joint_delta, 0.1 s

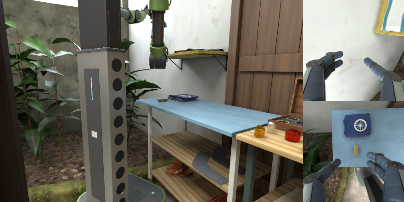R joints -37 15 121 9 -94 143, 492 65 1128, 31 -10 -95, -32 -95 0, 63, tips 0 -40 146, 12 40 147, -12 40 147. L joints 11 87 37 10 -108 -27, 897 304 1461, 79 -29 -53, -50 19 -85, 50, tips 0 34 145, 12 -33 147, -12 -33 146. Torso joints 727. Base. Camera -712 -794 1073, 78 60 -18, 61 -79 0

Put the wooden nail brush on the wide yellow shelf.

R506445458498592503498t500500499i500499500m500499500 L500500499500501500499t500500500i500500500m500500500 B500500500
